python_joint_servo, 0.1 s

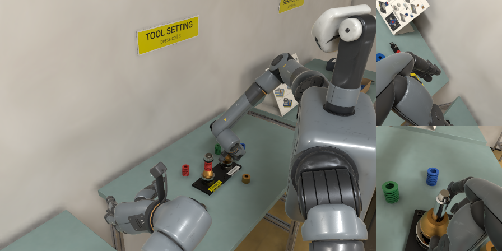R joints 48 83 -92 101 -133 75 5, 377 -487 915, 37 -20 -91, -59 -81 -6, 24, tips 17 18 108, 26 73 109, 6 45 64, -14 43 56. L joints -17 49 36 129 -92 67 -103, 444 258 1309, 32 -90 -30, -80 -43 42, 96, tips 17 13 122, 29 -106 123, 6 -107 125, -18 -107 121. Torso joints 832. Base. Camera 166 764 1807, 26 -83 -50, -95 -31 1
right.servo_j([0.829, 1.448, -1.598, 1.769, -2.320, 1.309, 0.096])
right.gripper.move(0.024)
right.move_thumb(0.017, 0.018, 0.108)
right.move_index(0.026, 0.073, 0.109)
right.move_middle(0.006, 0.045, 0.064)
right.move_ring(-0.014, 0.043, 0.056)
left.servo_j([-0.303, 0.850, 0.636, 2.243, -1.600, 1.176, -1.791])
left.gripper.move(0.096)
left.move_thumb(0.017, 0.013, 0.122)
left.move_index(0.029, -0.106, 0.123)
left.move_middle(0.006, -0.107, 0.125)
left.move_ring(-0.018, -0.107, 0.121)
torso.move(0.832)
base.move(0.000, 0.000, 0.000)

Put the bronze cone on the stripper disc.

right.servo_j([0.827, 1.428, -1.610, 1.750, -2.327, 1.299, 0.106])
right.gripper.move(0.009)
right.move_thumb(0.021, 0.036, 0.102)
right.move_index(0.025, 0.056, 0.102)
right.move_middle(0.006, 0.045, 0.063)
left.servo_j([-0.306, 0.846, 0.635, 2.242, -1.599, 1.176, -1.795])
